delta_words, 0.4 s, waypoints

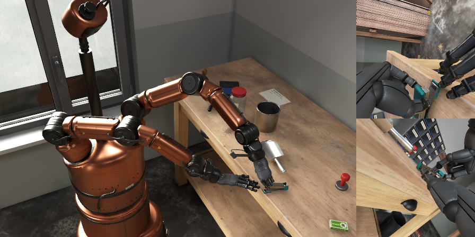R 249 1087 916, 49 87 -10, 82 -50 -28, 25, tips 47 87 63, 22 121 81, 4 129 86, -15 121 82. L 339 1003 878, 43 90 8, -13 -3 99, 7, tips 12 -25 104, 13 -54 105, 6 -37 55, -8 -35 49. Camera 1922, 0 61 79, 100 0 0

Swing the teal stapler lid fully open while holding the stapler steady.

R right 0 close 1i500500501m500501500r500500500 L left 1 away 4 tipaway 8 cw 1 tipleft 1 close 7t500496499i500504499m500499500r500500500
